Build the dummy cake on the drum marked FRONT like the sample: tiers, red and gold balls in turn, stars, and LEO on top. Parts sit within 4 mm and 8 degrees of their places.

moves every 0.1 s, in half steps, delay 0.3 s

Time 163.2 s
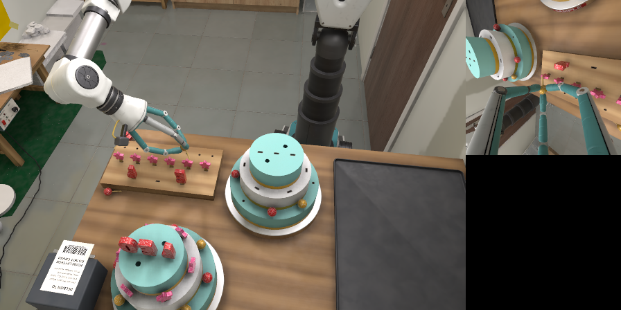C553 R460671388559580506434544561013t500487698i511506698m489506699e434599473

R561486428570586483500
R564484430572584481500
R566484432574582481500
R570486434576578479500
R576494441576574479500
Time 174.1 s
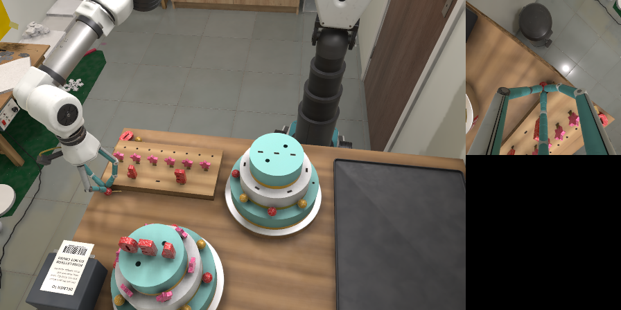C553 R404695376500600500502500600003t500492699i507504699m493504699e443598454

Rt500498501i502501502m498501502
Ri502501501
R504498504m498501501
Rt500499500i501501500
hold
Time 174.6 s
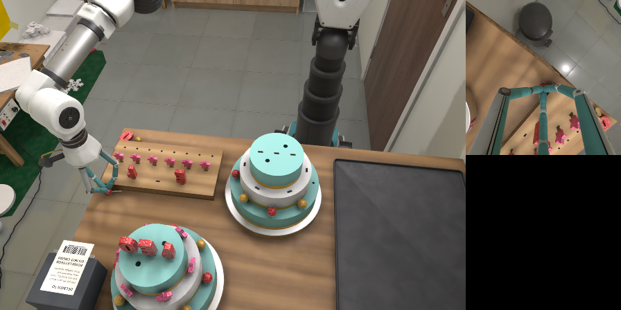C553 R404697376500600500502500600001t500493699i506503699m494503699e443599454

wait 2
R504498504
R504500504
hold
R504500500
R504502494
R504502488
R504502486
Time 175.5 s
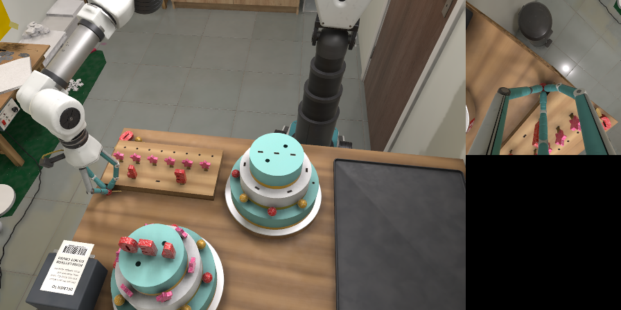C553 R404698376500600500502500600005t500491699i508504700m492504700e443599454

R504500484
R504500484
R504498484
R504500484i498499500m502500500
R504500488
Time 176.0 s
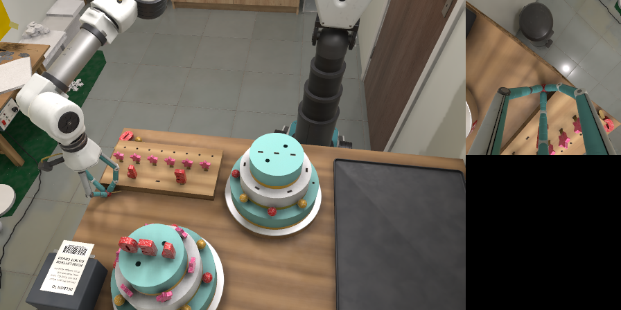C553 R404698373500600500502500600006t500491699i509505700m491505700e445602451

Ri497499499m503499499
Ri496499499m504499499
Ri495499498m505499498
R504498502500500500500i494499498
Rm506499498
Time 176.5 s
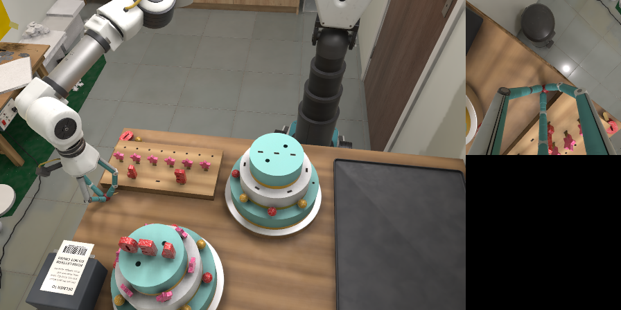C553 R403698370500600500502500600009t500491699i511505700m490505700e449605446

Ri494498499m506499499
R506498504i493498499m507499499
R506498504
R504496504t500497500i496500498m504500498
R504492504t500494500i499502498m501502498
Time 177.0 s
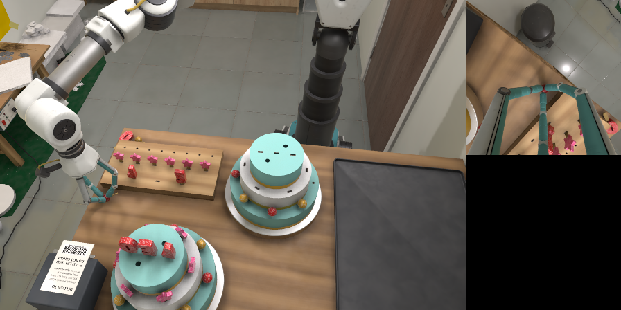C553 R403699370500600500502500600008t500491699i510505700m490505700e450606445

R506486504i500503498m500502498
R506474504m499502499
R508462504i504501501m496501501
R518450510
R530440518i503500501m497500501
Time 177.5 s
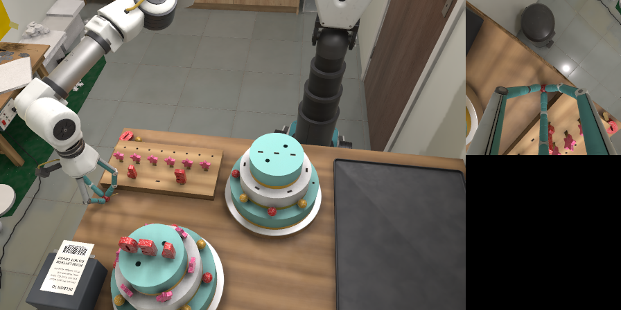C553 R403698370500600500502500600011t500486699i508506698m492506698e449605445

R538436524
R540440524e470460542
R532454518
R522470512
hold
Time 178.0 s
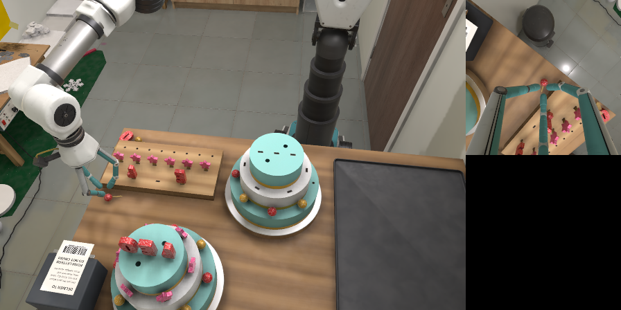C553 R406690371500600500502500600016t500485699i512507699m488507699e444595452

R508490506
hold
hold
hold
hold
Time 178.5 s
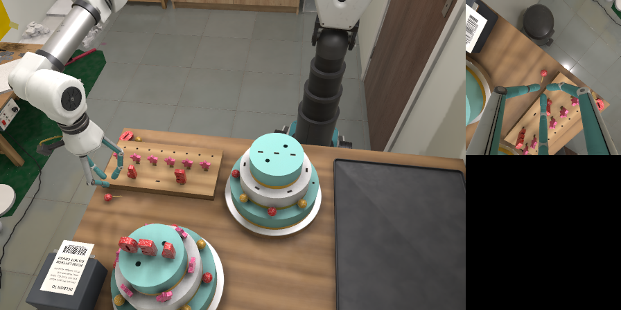C553 R410683374500600500502500600016t500485699i512507699m487507699e441591457

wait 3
R502496504
R500496508500502500500 B500499502
R498496514 B500499505
R494496520500504500500 B501498507
R490498528500504500500 B501497509
R487498534500506500500 B501496512
R483498542500506500500 B501496514
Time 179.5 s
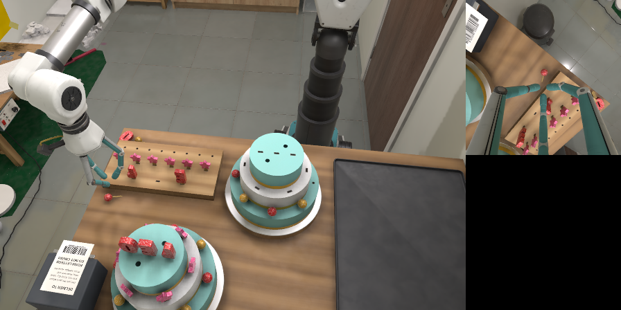C553 R411683373500600500502500600016t500485699i512507699m487507699e441591457

R482496547500508500500 B501495515
R480496551500510500500 B502495517
R479496557500510500500 B502494519
R476496560500510500500 B502494521
R474496564500510500500 B501493522
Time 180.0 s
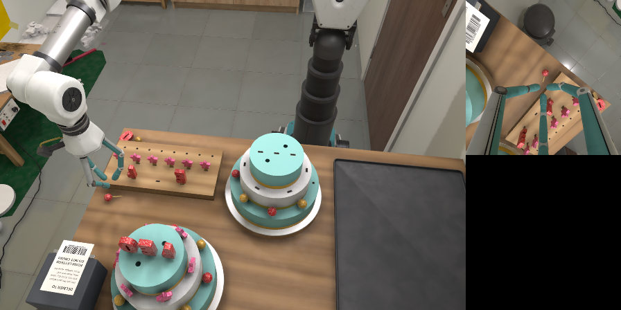C553 R411683373500600500502500600016t500485699i512507699m487507699e437590457

R473496568500512500500 B502493522
R471496571500512500500 B502493523
R470496571500512500500 B502493523
R470496572502512500500 B502493524
R471496574502512500500 B502493524
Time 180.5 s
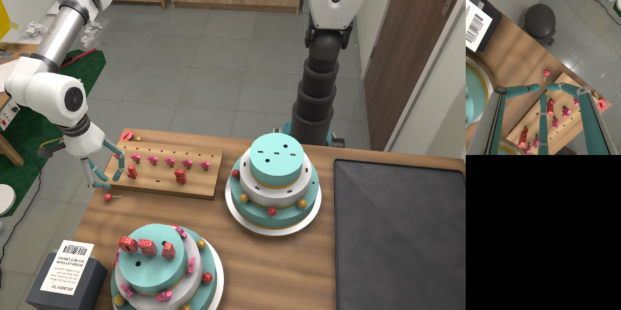C553 R411683372500600500501500600016t500485699i512507699m487507699e431589458

R472496572502512500500 B502493523
R472498572500512500500 B502493523
R472496569500512500500 B502493522
R473498566500512500500 B502493521
R473496561500510500500e484506552 B502494520
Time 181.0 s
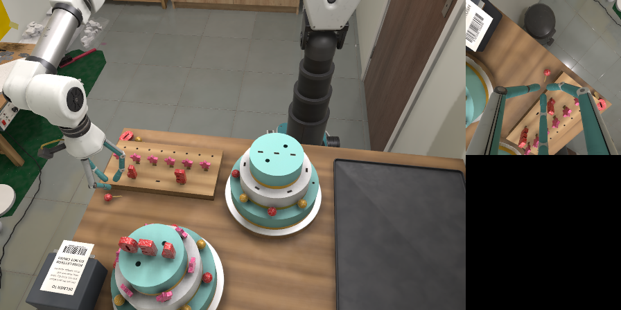C553 R412683372500600500501500600016t500485699i512507699m487507699e425589458

R476496556500510500500 B502495518
R480496553500508500500 B501495516
R483496549500508500500 B501495515
R484496543500506500500 B501496513
R486498535500506500500 B501497511
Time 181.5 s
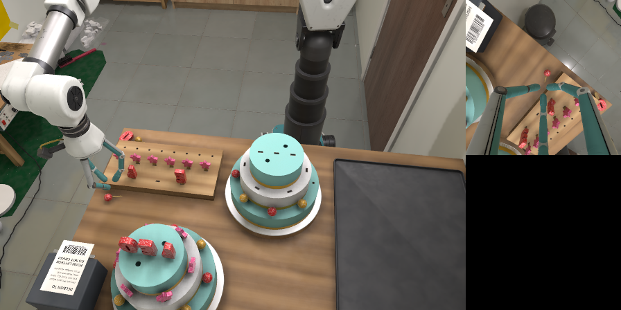C553 R412683371500600500501500600016t500485699i512507699m487507699e419591459

R489498530 B501498509
R493496525500504500500 B500498506
B500499503
R498496510
hold
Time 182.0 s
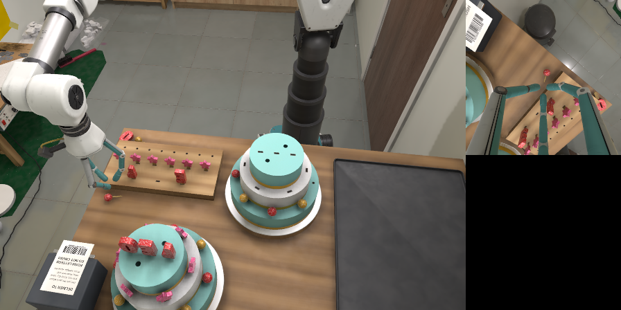C553 R412683372500600500501500600016t500485699i512507699m487507699e417593460

hold
R491506497507530498500t500496500i504502500m497502500
R479516492513562494500t500494500i505503500m495503500
R471524485519590494500t500495500
R470528484523600496500
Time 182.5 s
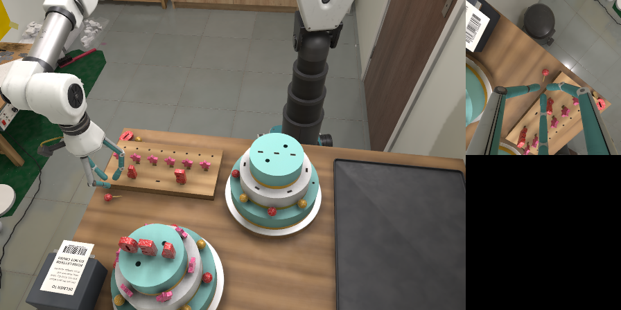C553 R411683373500600500502500600017t500485699i512507699m487507699e416593461

R470528484526604499500
R471530487529602502500
R476534491526590503500
R482536496521572506500
R492526499513546505500
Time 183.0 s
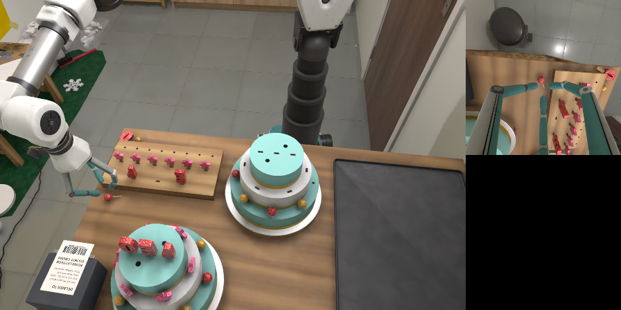C553 R405689371508599513561485578028t500479699i517510699m482510699e421593448

hold
hold
hold
hold
R503496503500500500500
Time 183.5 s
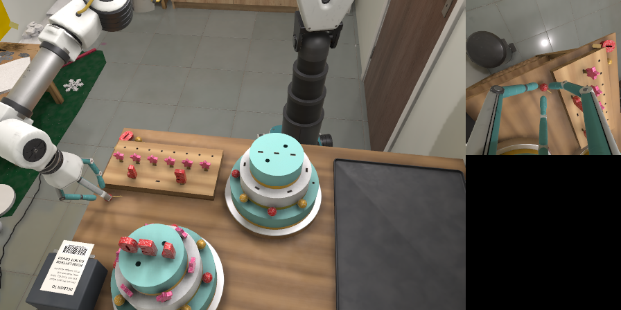C553 R402695370513597521586479546028t500479699i517510699m482510699e427598435

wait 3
R509506505
R512516507
R514524507
R512526509
R509522510
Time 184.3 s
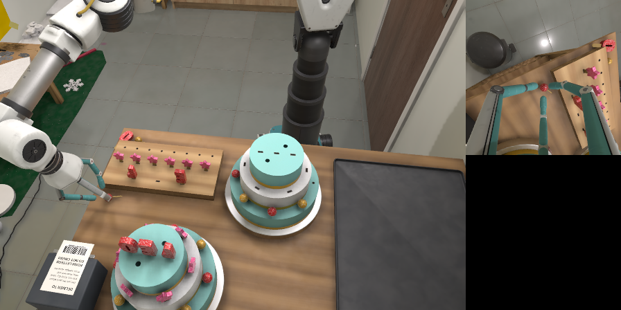C553 R402695369513597521587479545028t500479699i517510699m482510699e428598435

R507516509
hold
hold
hold
hold
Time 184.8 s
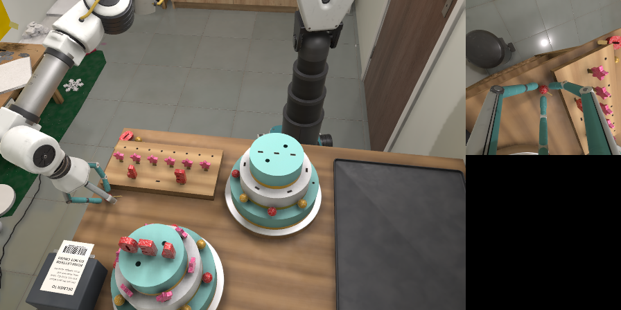C553 R404700370513597521587479545028t500479699i517510699m482510699e428600435

Rt500505500i495497500m504498500
Rt500511500i491494500m509495500
Rt500503499i496497499m504498499
Rt500506498i491495497m509495497
Rt500508496i488493494m512493494
Ri489494496m511494496
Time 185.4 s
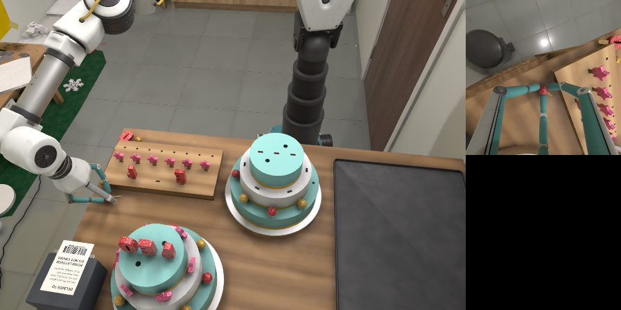C553 R404701371513597521587479545019t500484700i514508700m486508699e427600435

R503494503i489494496m511493496
R503486503
R506470502
R508448501
R525422495496500505500
R554400486494498511500
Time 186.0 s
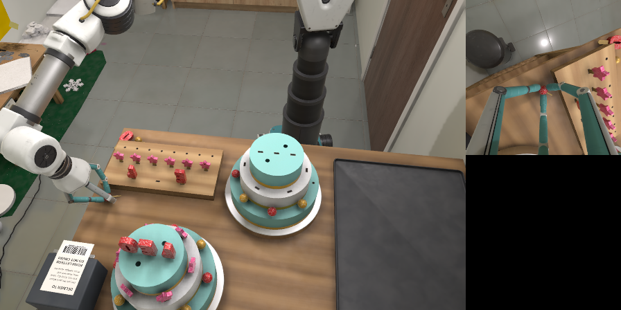C553 R404700370513597521587479545015t500486698i512507699m488507699e427600435

R587386477491496518500
R612384469486494525500
R628386465484494530500
R640392462483492534500
R647400461482492536500
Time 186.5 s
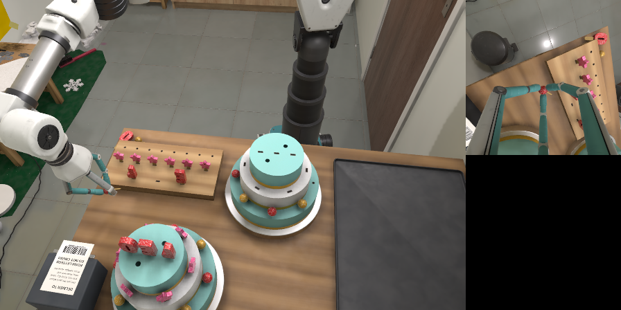C553 R409688369509598519587483546014t500486698i511506699m488507698e424592441

R651406462482492536500e530444460
R654414464481492534500
R656418466483494534500
R660428470483494534500
R664434471485494535500
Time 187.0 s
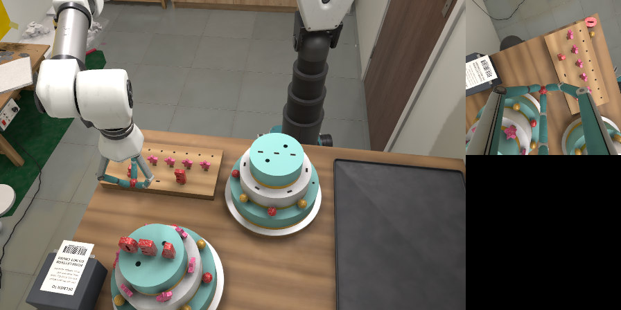C553 R434667360486599507585508551013t500486698i511506699m488506698e425582440

R668444477485492535500e604438404
R672452481485492535500e622440400
R675464488485492535500e639444402
R677474493483492534500
R678486502485494535500
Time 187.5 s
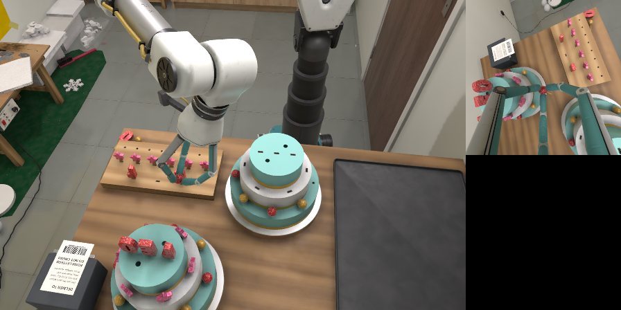C553 R464651352462592495577535553013t500487698i511506699m488506698e441569423

R677498510485494535500
R678512521485494535500
R674526532484494537500e711500444
R666542547484494537500e720512460
R659556561486494537500e725522479
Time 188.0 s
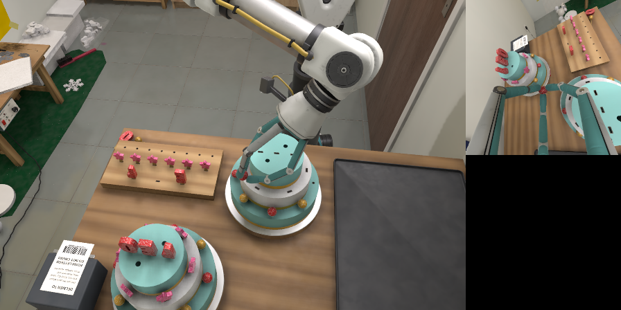C553 R502644349439577482561561551013t500487698i511506699m488506698e473560403

R643572574487494536500e715542495
R625588583488494532500e693568503
R592598581490496526500
R550600566491496518500
R509588544
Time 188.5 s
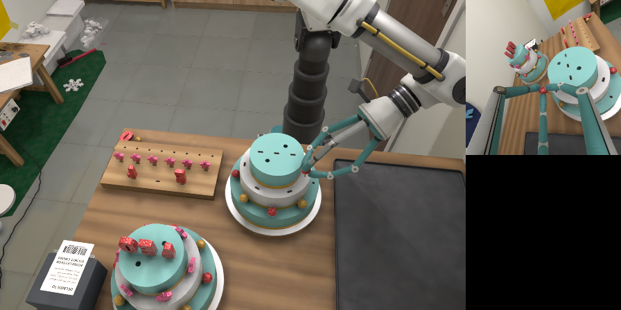C553 R532651355423558473542578546013t500487698i511506699m489506698e519563395

R482570521
R474548507500500500500
hold
R491510501
hold
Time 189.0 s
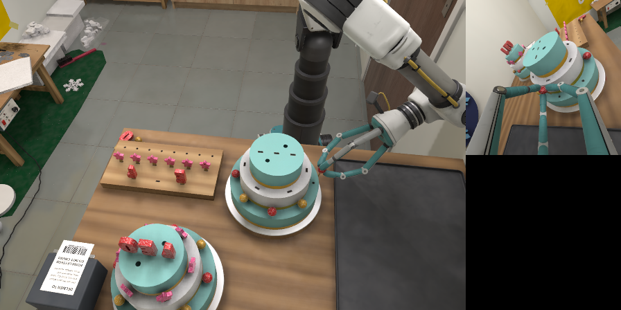C553 R545669368416543468528586542013t500487698i511506698m489506698e539579395

hold
hold
hold
hold
hold
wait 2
